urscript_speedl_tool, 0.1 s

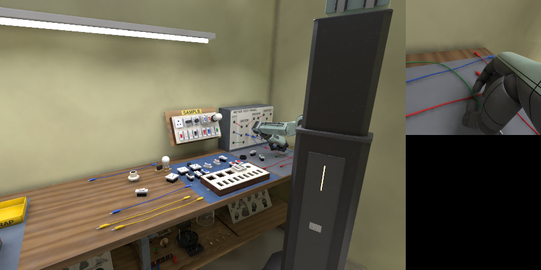R 538 518 1483, 23 90 37, 95 -13 -27, 9, tips 22 36 129, 24 75 131, 8 52 89, -14 48 80. Base. Camera 551, 0 26 96, 100 0 0

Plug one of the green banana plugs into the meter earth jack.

speedl(in_tool([0.219, 0.108, 0.061, 0.42, 0.10, -0.75]), a=5)
rq_move(236)
set_thumb([0.000, 0.000, 0.000])
set_index([0.000, 0.000, 0.000])
set_middle([0.000, -0.010, 0.008])
set_ring([0.000, 0.000, 0.000])
set_base([0.000, 0.000, 0.00])
